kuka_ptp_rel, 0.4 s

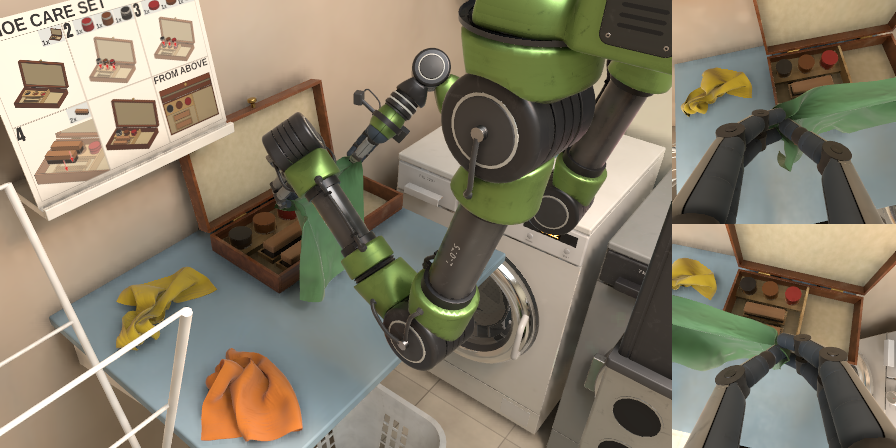R joints -4 7 122 43 -101 83, 563 -103 1140, 57 10 -82, 29 -96 8, 0, tips 0 -4 145, 12 1 146, -12 3 147. L joints -6 7 122 42 -100 84, 562 95 1139, 57 -9 -82, -28 -96 -8, 0, tips 0 3 145, 12 -7 147, -12 -8 146. Torso joints 769. Base. Camera -179 808 1815, 53 -61 -59, -75 -66 -1

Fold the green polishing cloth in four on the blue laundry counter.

R: PTP_REL {A1 -0.40, A2 -2.16, A3 -1.36, A4 -0.70, A5 0.66, A6 -0.52}
R: GRIP(0.1)
L: PTP_REL {A1 -0.14, A2 -2.24, A3 -1.16, A4 -0.19, A5 0.69, A6 -0.48}
